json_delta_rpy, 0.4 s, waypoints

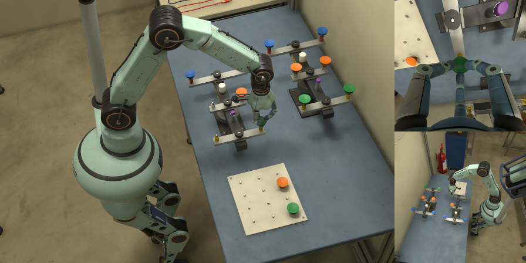R 459 -73 169, 0 1 -100, 65 76 1, 21, tips 0 -19 145, 16 9 145, -15 9 145. Base. Camera 95 -1209 1597, 7 62 -78, 97 -23 -9

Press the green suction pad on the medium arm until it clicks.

{"arm": {"position": {"x": -0.2, "y": 0.9, "z": -7.9}, "rotation": {"roll": -0.5, "pitch": -0.2, "yaw": 0.0}, "grip": 0.04, "thumb": {"thumb_x": 0.0, "thumb_y": 1.9, "thumb_z": -0.8}, "index": {"index_x": -3.9, "index_y": -2.0, "index_z": -1.3}, "middle": {"middle_x": 3.9, "middle_y": -2.0, "middle_z": -1.2}}, "base": {"forward": -0.2, "left": 0.4, "turn_left": 0.0}}
